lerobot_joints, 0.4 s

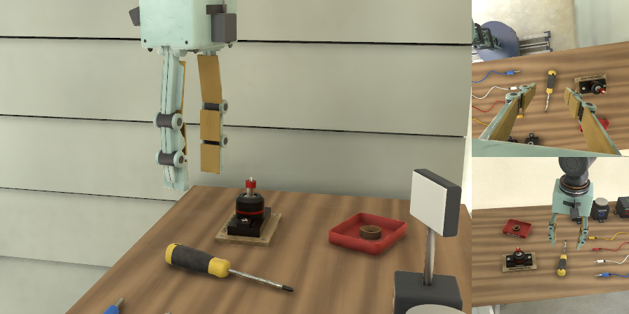R joints 36 30 119 0 30 70, 553 -382 1011, 1 -1 -100, 96 -27 1, 80. Torso joints 161. Camera -237 -620 1234, 94 21 -25, 22 -98 0
{"j1.pos": 36.1, "j2.pos": 30.0, "j3.pos": 119.1, "j4.pos": -0.2, "j5.pos": 30.3, "j6.pos": 69.8, "grip.pos": 46, "t1.pos": 160.8}

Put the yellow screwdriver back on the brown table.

{"j1.pos": 36.1, "j2.pos": 29.7, "j3.pos": 118.5, "j4.pos": -0.2, "j5.pos": 31.6, "j6.pos": 69.8, "grip.pos": 46, "t1.pos": 160.6}
